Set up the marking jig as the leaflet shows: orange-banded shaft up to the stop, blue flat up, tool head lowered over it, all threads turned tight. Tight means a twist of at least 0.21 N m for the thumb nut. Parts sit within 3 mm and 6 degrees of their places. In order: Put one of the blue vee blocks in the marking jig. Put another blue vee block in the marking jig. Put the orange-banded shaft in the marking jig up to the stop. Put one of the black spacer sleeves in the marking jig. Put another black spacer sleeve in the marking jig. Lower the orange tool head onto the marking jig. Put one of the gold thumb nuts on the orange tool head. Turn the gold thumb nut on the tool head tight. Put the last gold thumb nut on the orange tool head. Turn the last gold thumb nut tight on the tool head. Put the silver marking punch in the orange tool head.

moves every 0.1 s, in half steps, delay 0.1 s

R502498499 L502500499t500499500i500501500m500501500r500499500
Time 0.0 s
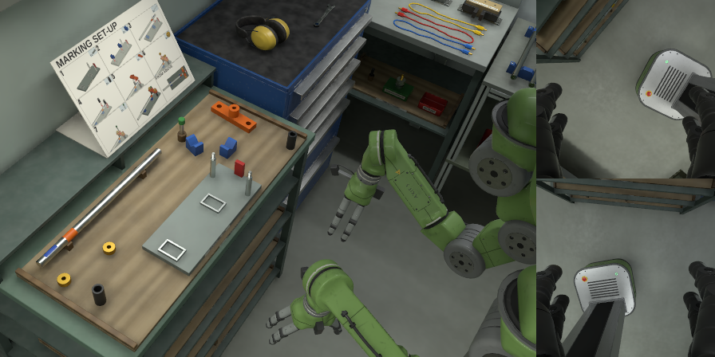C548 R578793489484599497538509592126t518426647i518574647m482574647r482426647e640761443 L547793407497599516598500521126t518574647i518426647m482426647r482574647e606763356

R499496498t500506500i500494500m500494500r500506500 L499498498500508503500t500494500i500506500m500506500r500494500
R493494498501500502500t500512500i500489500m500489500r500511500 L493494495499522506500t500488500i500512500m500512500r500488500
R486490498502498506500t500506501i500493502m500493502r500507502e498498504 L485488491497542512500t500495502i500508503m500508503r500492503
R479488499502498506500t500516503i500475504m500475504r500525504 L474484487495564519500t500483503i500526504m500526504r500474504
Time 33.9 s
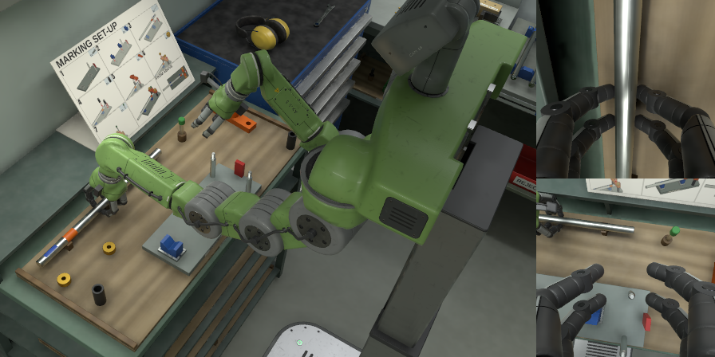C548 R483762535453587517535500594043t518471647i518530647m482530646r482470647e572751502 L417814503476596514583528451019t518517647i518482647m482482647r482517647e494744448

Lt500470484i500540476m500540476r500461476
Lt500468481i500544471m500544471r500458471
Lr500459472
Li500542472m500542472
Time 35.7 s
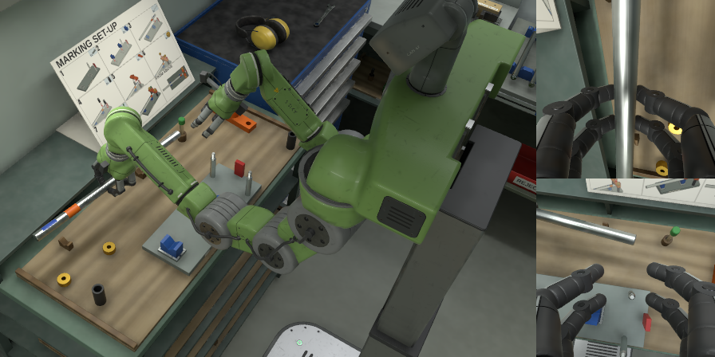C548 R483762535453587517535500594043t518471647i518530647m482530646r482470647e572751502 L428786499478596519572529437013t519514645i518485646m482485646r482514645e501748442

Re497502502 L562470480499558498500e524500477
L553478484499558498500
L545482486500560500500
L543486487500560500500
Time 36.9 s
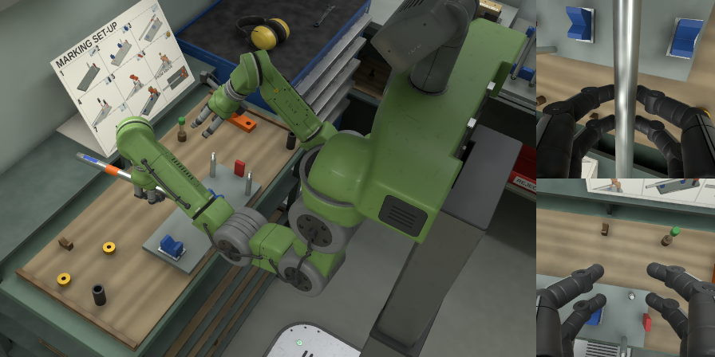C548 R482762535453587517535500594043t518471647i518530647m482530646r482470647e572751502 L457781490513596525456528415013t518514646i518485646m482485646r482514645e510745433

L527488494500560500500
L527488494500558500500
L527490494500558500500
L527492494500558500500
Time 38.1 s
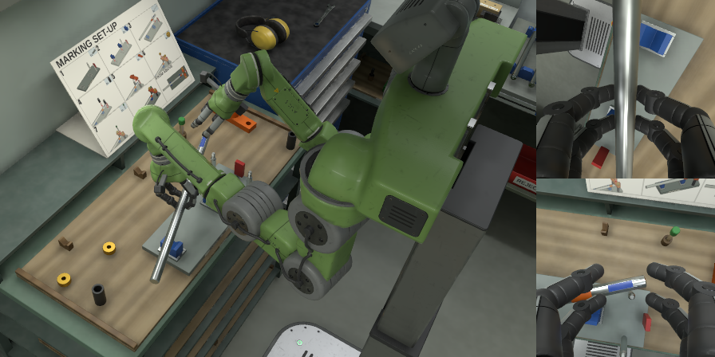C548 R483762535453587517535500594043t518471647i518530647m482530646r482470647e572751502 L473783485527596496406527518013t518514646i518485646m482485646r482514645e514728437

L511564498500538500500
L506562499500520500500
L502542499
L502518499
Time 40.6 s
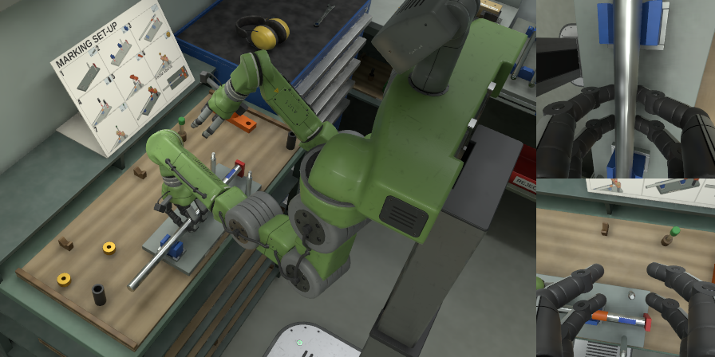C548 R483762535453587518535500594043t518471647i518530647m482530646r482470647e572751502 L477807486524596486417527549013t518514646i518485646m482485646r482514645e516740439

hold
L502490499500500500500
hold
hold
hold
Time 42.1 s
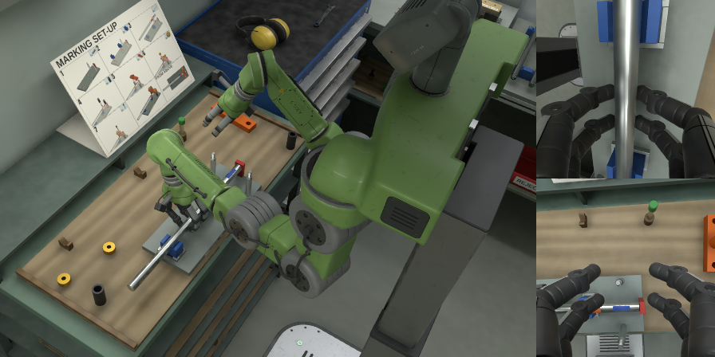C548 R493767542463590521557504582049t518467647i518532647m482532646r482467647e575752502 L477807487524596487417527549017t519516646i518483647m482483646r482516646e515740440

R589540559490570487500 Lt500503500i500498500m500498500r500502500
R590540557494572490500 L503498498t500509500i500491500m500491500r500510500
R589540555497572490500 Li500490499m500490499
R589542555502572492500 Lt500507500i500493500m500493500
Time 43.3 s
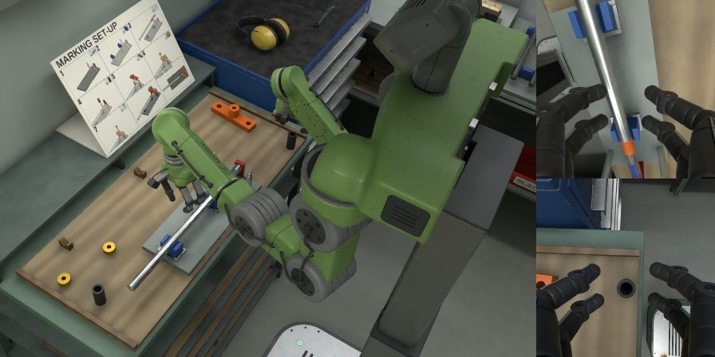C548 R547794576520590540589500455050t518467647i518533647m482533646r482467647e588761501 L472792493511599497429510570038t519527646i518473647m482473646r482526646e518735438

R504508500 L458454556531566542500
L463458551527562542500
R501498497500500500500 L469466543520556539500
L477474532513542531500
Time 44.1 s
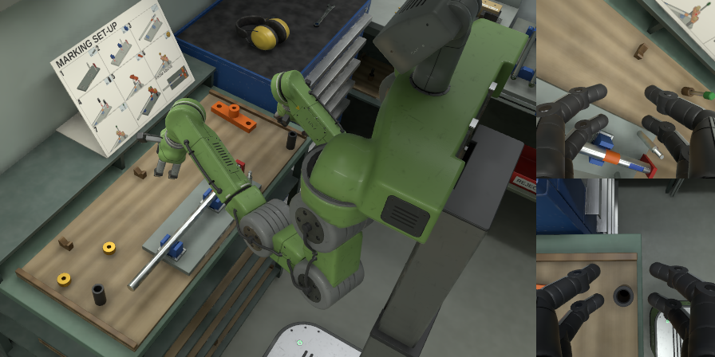C548 R549798578522588541587501451050t518467647i518533647m482533646r482467647e589763500 L459778512475591532501467594038t519527646i518473647m482473646r482527646e523740435

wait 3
L501502497
L501504497
hold
L501500497
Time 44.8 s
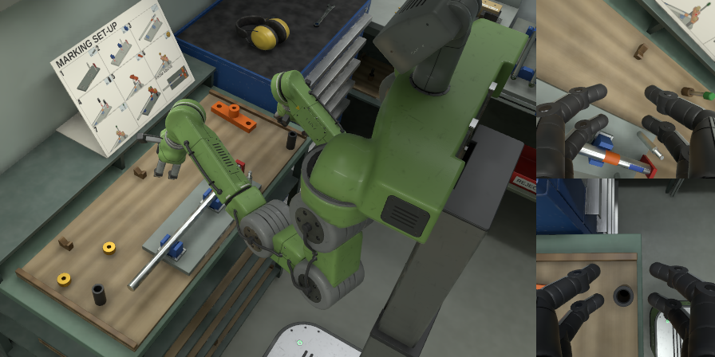C548 R549798578522588541587501451050t518467647i518533647m482533646r482467647e589763500 L459778512475591532501467594038t519527646i518473647m482473646r482527646e523740435

hold
hold
R498514501t500503500i500497500m500498500r500503500
R498528504502502499500t500505500i500495500m500495500r500505500
R499532503t500505500r500505500
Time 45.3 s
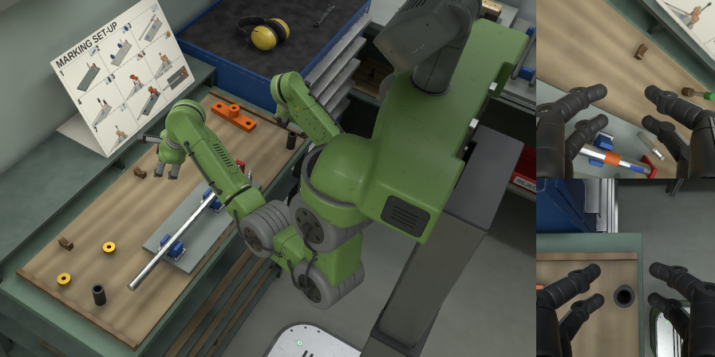C548 R549800578523588541587500451048t518468647i518532647m482532646r482468647e589763500 L459779512475591532501467594038t519527646i518473647m482473646r482527646e523740435

R500532500500500500500t500505500i500495500m500495500r500505500
R501528497t500504499i500495499m500496499r500505499
R501520497t500510497i500485496m500486496r500515496
R501510497t500502499i500497499m500497499r500503499
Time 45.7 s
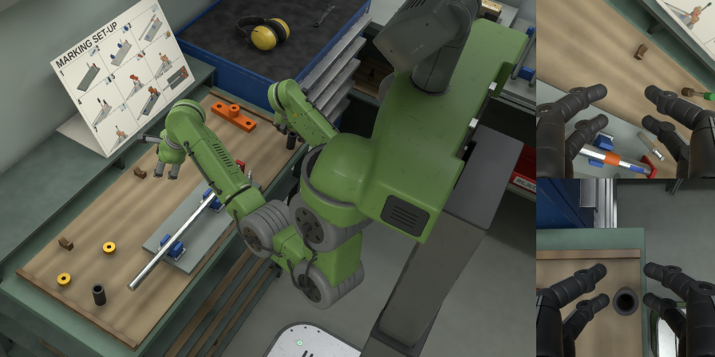C548 R549807578523588541587500450035t518474646i518526646m482526646r482474646e589765500 L459779512475591532501467594038t519527646i518473647m482473646r482527646e523740435

Rt500498501i500503501m500502501r500498501
Rr500493502
hold
Rm500493500r500507500
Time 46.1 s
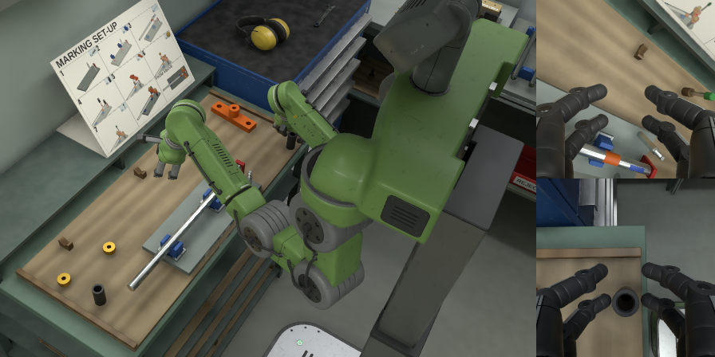C548 R549808578523588541587500450035t518474647i518525646m482525646r482475647e589765500 L459779512475591532501467594038t519527646i518473647m482473646r482527646e523740435

Rm500492500r500508500
hold
Rr500504500
Rm500495500r500506499
Rm500493500r500508499
R502500499m500491500r500510498
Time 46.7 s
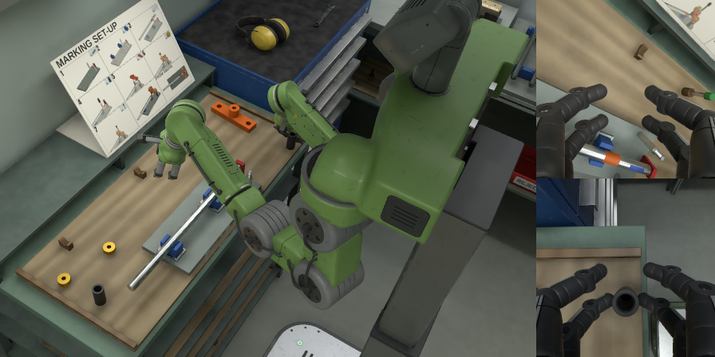C548 R549808578523588541587500450036t518474647i518526646m482520647r482480647e589765500 L459779512475591532501467594038t519527646i518473647m482473646r482527646e523740435

Rm500490499r500512497
Rm500488497r500513495
Rm500488495r500514494
hold
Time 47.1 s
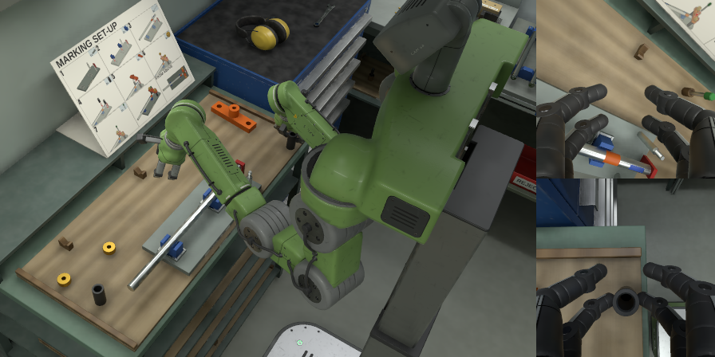C548 R549807578523588541587500450036t518474647i518526646m482519648r482481647e589765500 L459779512475591532501467594038t519527646i518473647m482473646r482527646e523740435

hold
hold
R501468497
R498436497500498500500
R484412488500490500500
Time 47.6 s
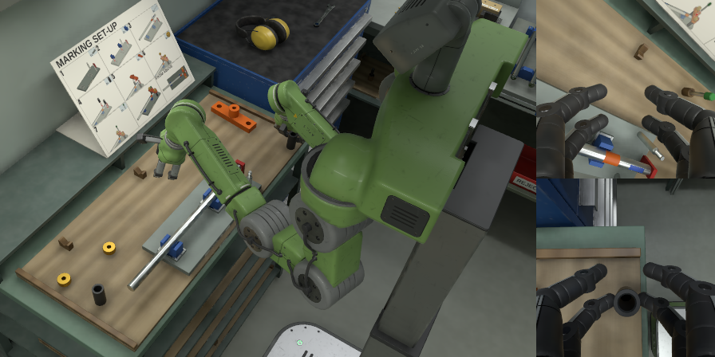C548 R549805578523588541587500450036t518474647i518526646m482520648r482482647e589765500 L459779512475591532501467594038t519527646i518473647m482473646r482527646e523740435

R466404473500478500500
R439414454500460500500
R418436441500448500500
R408454435500440500500
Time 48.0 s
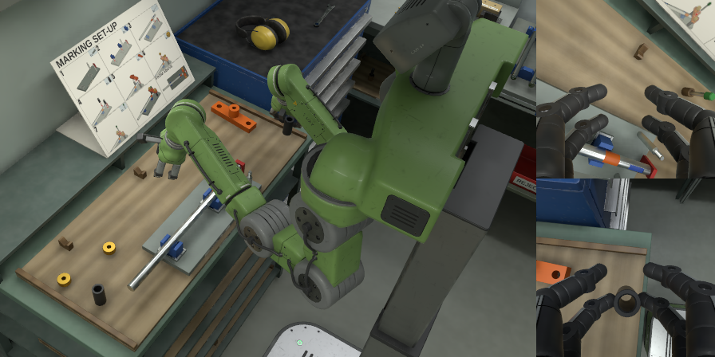C548 R541787573516588544594500466036t518474647i518526646m482520648r482482646e587759500 L459779512475591532501467594038t519527646i518473647m482473646r482527646e523740435

R405464435500438500500
R404470433500436500500
R401472432498436501500
R401472432498436501500
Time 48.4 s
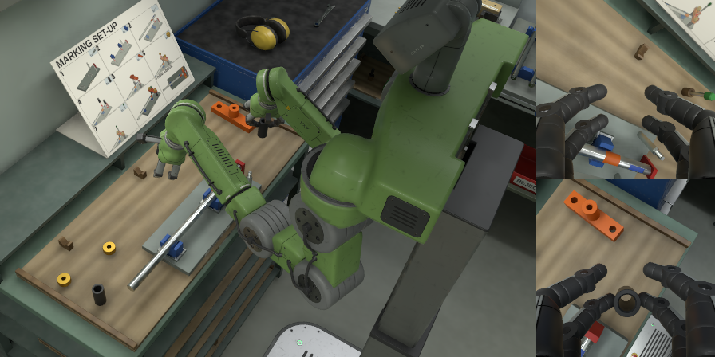C548 R519779560495588547599499512036t518474647i518526646m482520648r482482646e585757499 L459779512475591532501467594038t519527646i518473647m482473646r482527646e523740435

R401472432499434503500
R405476435499434503500
R411484438498440501500
R432506454498454501500
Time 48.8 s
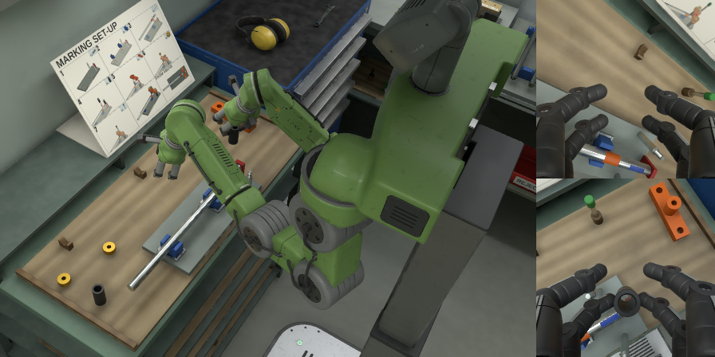C548 R497774546474588539583499556036t518474647i518526646m482520648r482482646e578756500 L459779512475591532501467594038t519527646i518473647m482473646r482527646e523740435

R457524469499470503500
R481518483499486503500
hold
R502498499499498503500
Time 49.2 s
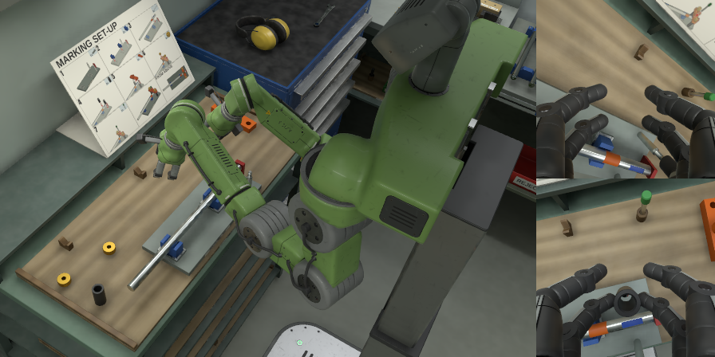C548 R486777539466589532567499574036t518474647i518526646m482520648r482482646e574756500 L458779512475591532500467594038t519527646i518473647m482473646r482527646e523740435

R502498499
hold
hold
hold
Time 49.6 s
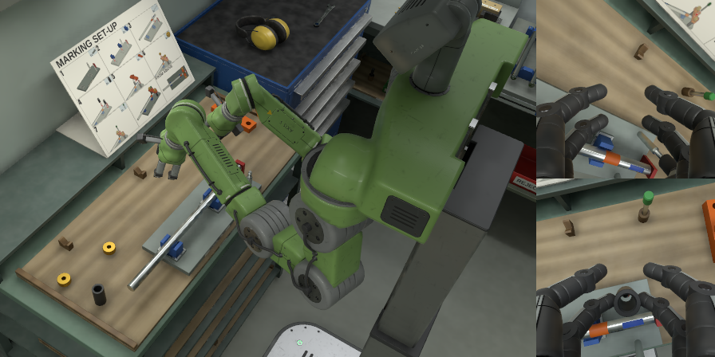C548 R486777539465588531567500575036t518474647i518526646m482520648r482482646e575756500 L459779512475591532501467594038t519527646i518473647m482473646r482527646e523740435

R500508496502500496500
R500520496504500495500
R500530496
R501536497
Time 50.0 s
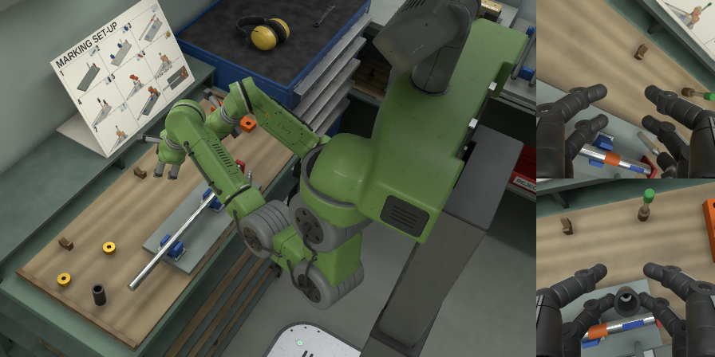C548 R486780538467588533567497575036t518474647i518526646m482520648r482482646e574757499 L459779512475591532501467594038t519527646i518473647m482473646r482527646e523740434

R502542499
R502550499
R503564498
R503570498
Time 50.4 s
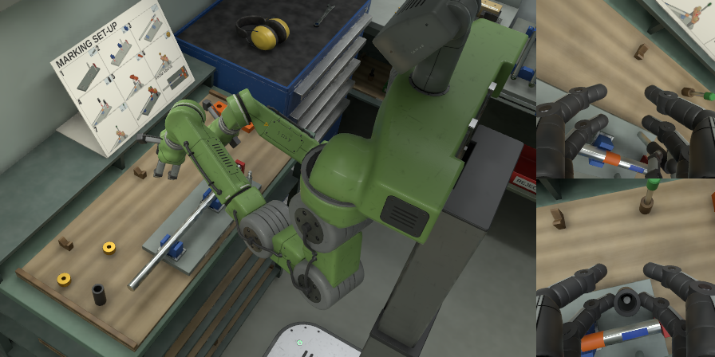C548 R486790538467588533567497575036t518474647i518526646m482520648r482482646e577760499 L459779512475591532501467594038t519527646i518473647m482473646r482527646e523740434

R502558499
R502538499
R502516499
hold
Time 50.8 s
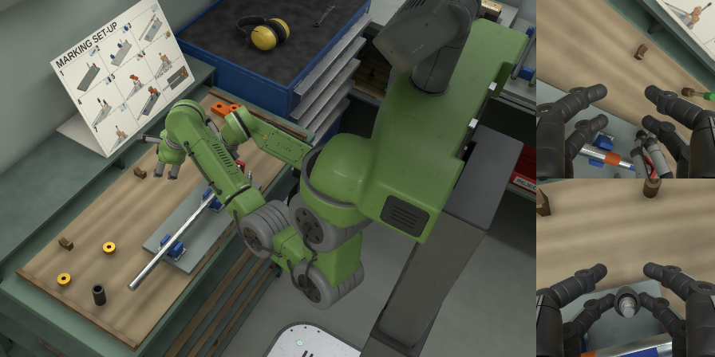C548 R486803538467588533567497575036t518474647i518526646m482520648r482482646e579763498 L459779512475591532501467594038t519527646i518473647m482473646r482527646e523740435

R502498499
hold
R502500499m500498499r500501500 L500496496t500504500i500497500m500496500r500504500
Rm500499500r500501500 L491482475497498502500t500506500i500494500m500494500r500506500
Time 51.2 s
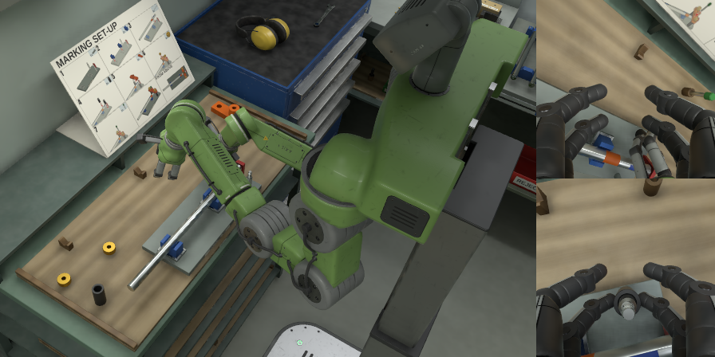C548 R486803538467588533567497575036t518474647i518526646m482520648r482482646e580763498 L459779512475591532501467594038t519527646i518473647m482473646r482527646e523740435

R502498499m500501500r500499500 L481470451492496502500
Rt500498500i500502500m500501500 L468478424490494503500
R502494499t500497500i500503500m500502500r500499500e498502501 L459494404489492504500e503490468
R501476497t500496500i500504500m500502500r500498500 L454500395487490505500e501500469
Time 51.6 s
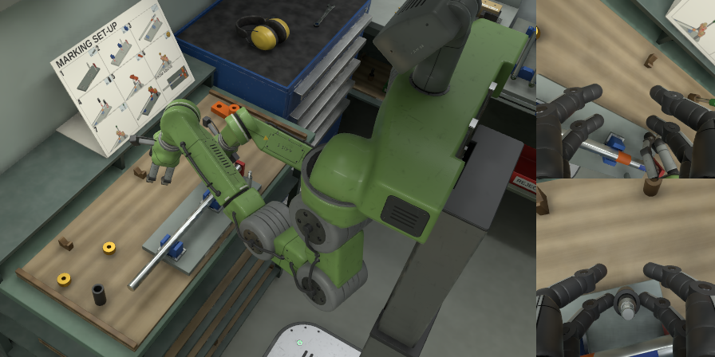C548 R486803538467588533567497575037t518473647i518526646m482522648r482480647e580763498 L454775502473592528499471596049t519532646i518468647m482468647r482532646e523739431

R502454499t500496500i500504500m500505500r500494500 L453500393487490505500e497512474
R505426504500498500500t500499500i500502500m500508499r500491500e492492502 L452500392487490505500e498508473
R509408516500494500500i500499500 L453500393485490506500
R518412547501484502500i500499500m500504499e489474518 L454502392485490506500e495510480
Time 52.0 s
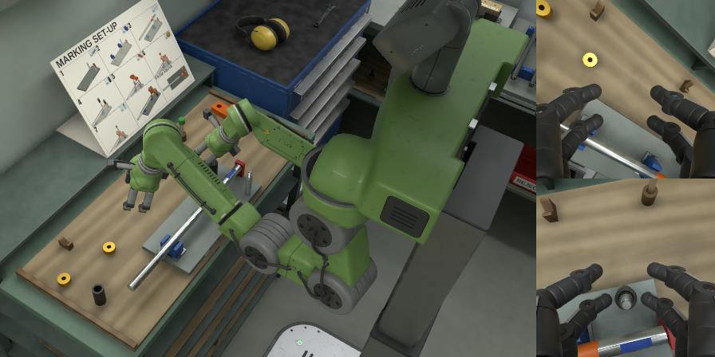C548 R486796538466588533566497575045t518469647i518530647m482525648r482477647e578762499 L444775481468593519494478597049t519533646i518467647m482467646r482532646e523740424

R528430574500476504500t500501500e501478525 L455502394486490508500e494516481
R529458571499476505500e504488523 L454502395486490508500
R523482552500482504500e504496516 L454502395486490508500
R511494528e502500508 L453502393486490508500
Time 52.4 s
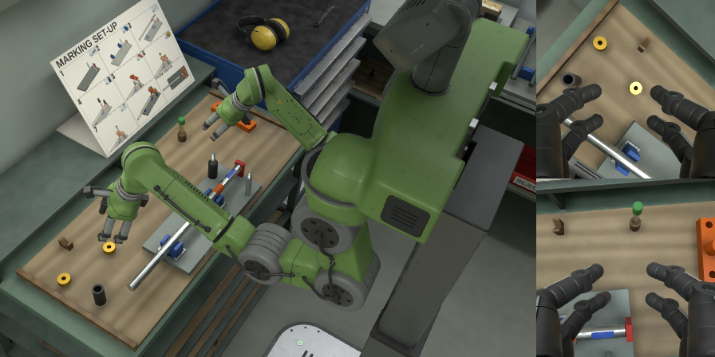C548 R491779551459587527554500584043t518470647i518530647m482530647r482470647e578758503 L432775455462592506487488598049t519533646i518467647m482467646r482532646e522742420

R504498507501498502500e499500503 L453502391486490508500
Re498500501 L454502395488490507500
L459506404489490509500
R502498499 L471518429492492507500
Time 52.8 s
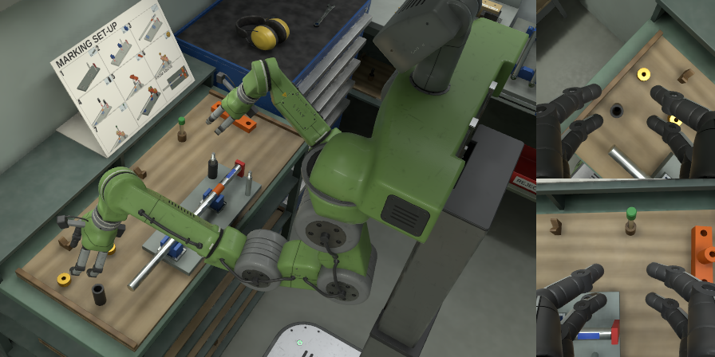C548 R492778555457587525550500586043t518470647i518530647m482530647r482470647e578758504 L421776432457590495480496598049t519533646i518467647m482467646r482532646e519742416

L482526457493496504500
L492518482
hold
hold
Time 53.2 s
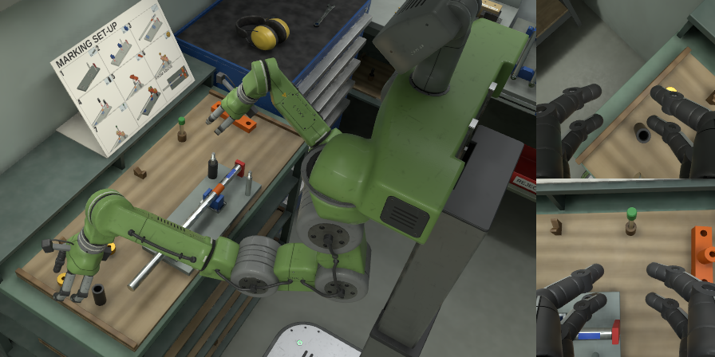C548 R492778554457586525551500586043t518470647i518530647m482530647r482470647e578758504 L416781421455589490477500597049t519533646i518467647m482467646r482532646e518744414

hold
hold
hold
hold
L504498502
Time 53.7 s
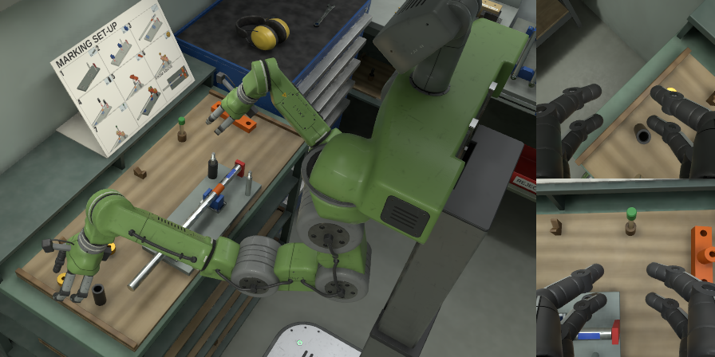C548 R492778554457586525551500586043t518470647i518530647m482530647r482470647e578758504 L416781421455588489477500597049t519533646i518467647m482467646r482532646e518744414

hold
hold
hold
B500496500
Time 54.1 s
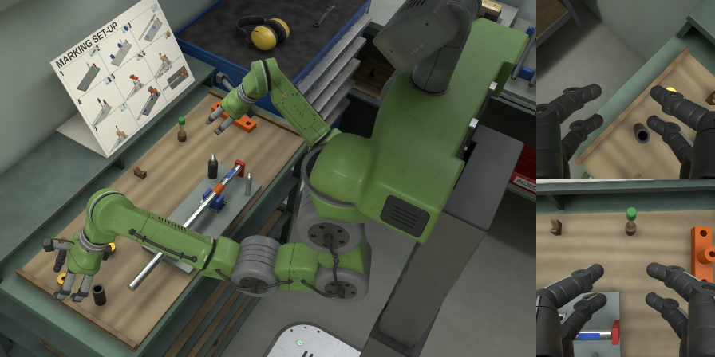C548 R492778555457586525551500586043t518470647i518530647m482530647r482470647e578758504 L416780421455588489477500597049t519533646i518467647m482467646r482532646e518744414

B499485499
B499473499
B499467498
B499473498
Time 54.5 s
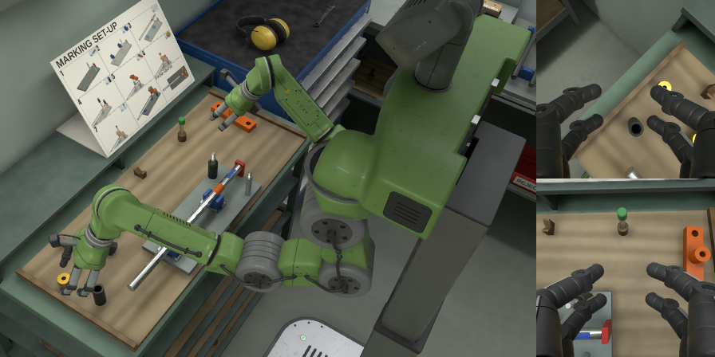C548 R495778560457586526551499586043t518470647i518530647m482530647r482470647e582758509 L419781427455589490477499597049t519533646i518467647m482467646r482532646e521744419

B499486499
hold
hold
hold
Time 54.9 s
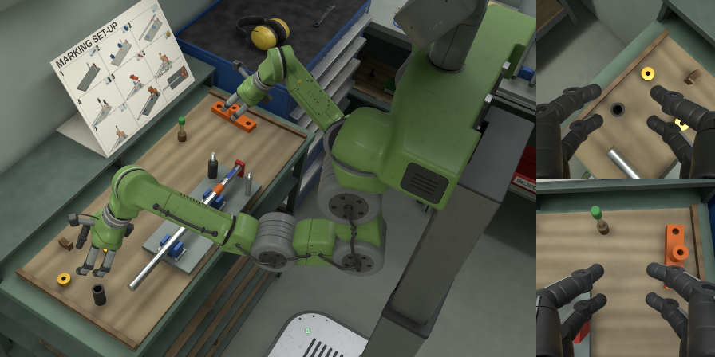C548 R501778568456586525551501586043t518470647i518530647m482530647r482470647e586758515 L424780435454588489477500597049t519533646i518467647m482467646r482532646e525744426

hold
hold
hold
hold
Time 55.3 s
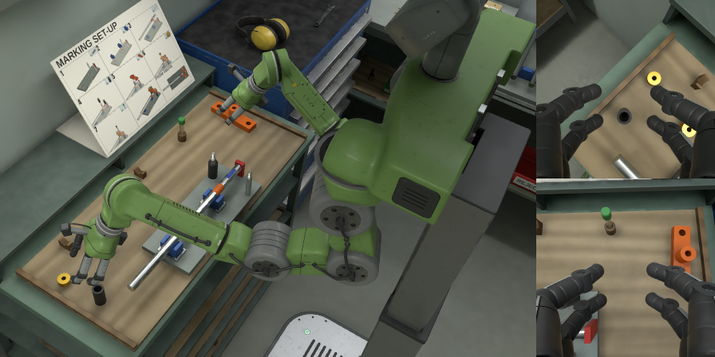C548 R499778565457586526551500586043t518470647i518530647m482530647r482470647e586758515 L423781432455589490477500597049t519533646i518467647m482467646r482532646e525744425

hold
L498502492
L498506492
L501534490500498500500
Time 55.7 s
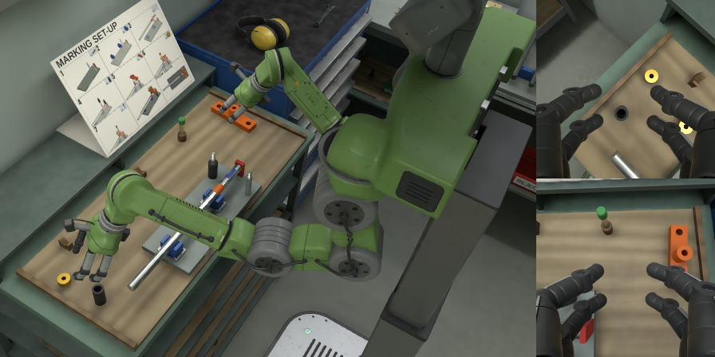C548 R500778566457586526551500586043t518470647i518530647m482530647r482470647e586758515 L423780433455588489477500597049t519533646i518467647m482467646r482532646e525744425

L505566488500496500500
L507576492501496502500
L505570497
L503544498
